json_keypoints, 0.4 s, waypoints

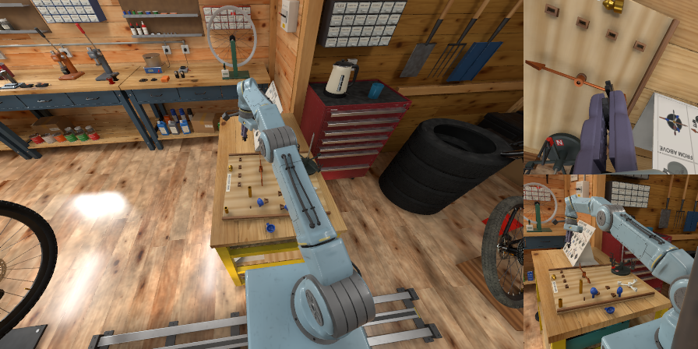R 730 180 222, -10 19 -98, 87 50 0, 4. Base. Camera 18 176 708, 67 -8 -74, -11 -99 0
{"arm": {"points": [742.7, 158.2, 339.7, 720.2, 174.6, 222.4, 740.7, 186.3, 222.4]}, "base": [0.0, 0.0, 0.000]}

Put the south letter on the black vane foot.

{"arm": {"points": [741.5, 162.1, 343.6, 716.9, 174.1, 226.4, 732.1, 188.2, 226.5]}, "base": [0.0, 0.3, 0.000]}
